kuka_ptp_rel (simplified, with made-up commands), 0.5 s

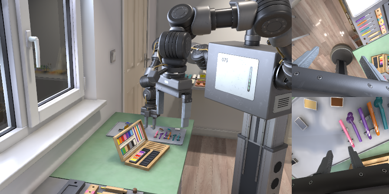R joints 43 96 -98 117 -37 -18 74, 186 -561 70, 0 0 -100, -47 88 0, 41. L joints 129 10 -128 75 -72 44 149, 598 178 457, 0 0 -100, 0 -100 0, 110. Torso joints 808. Base. Camera 1090 808 756, -51 -81 -29, -85 53 2

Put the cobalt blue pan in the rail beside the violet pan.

R: PTP_REL {A1 6.16, A2 -0.18, A3 -2.93, A4 -22.06, A5 -1.83, A6 17.42, A7 -11.67}
